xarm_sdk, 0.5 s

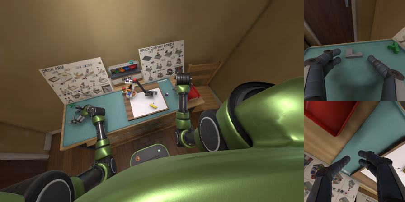R 511 -377 105, 18 2 -98, -69 72 -12, 19, tips 0 -18 145, 12 17 147, -12 17 147. L 551 433 40, 3 92 -38, 98 -10 -17, 65, tips 0 41 145, 12 -40 147, -12 -40 146. Base. Camera 96 -22 771, 47 -16 -87, -33 -94 0
right.set_servo_cartesian([510.6, -376.9, 105.4, -173.3, 8.4, -135.2])
right.set_gripper_position(125)
right.move_thumb(0.0, -18.4, 145.5)
right.move_index(11.5, 17.4, 146.7)
right.move_middle(-11.5, 17.3, 146.5)
left.set_servo_cartesian([550.9, 433.4, 40.2, -156.4, -65.4, 62.6])
left.set_gripper_position(435)
left.move_thumb(0.0, 41.5, 145.3)
left.move_index(11.5, -40.4, 146.5)
left.move_middle(-11.5, -40.0, 146.4)
base.move(0.0, 0.0, 0.0)

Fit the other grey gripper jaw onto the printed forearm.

right.set_servo_cartesian([510.7, -376.5, 105.7, -173.3, 8.4, -135.2])
right.move_thumb(0.0, -17.9, 145.4)
right.move_index(11.5, 16.8, 146.8)
right.move_middle(-11.5, 17.4, 146.5)
left.set_servo_cartesian([550.4, 459.8, 21.8, -157.5, -65.5, 64.1])
left.set_gripper_position(416)
left.move_thumb(0.0, 40.2, 145.3)
left.move_index(11.5, -39.5, 146.6)
left.move_middle(-11.5, -39.1, 146.4)
base.move(0.0, -0.1, 0.0)
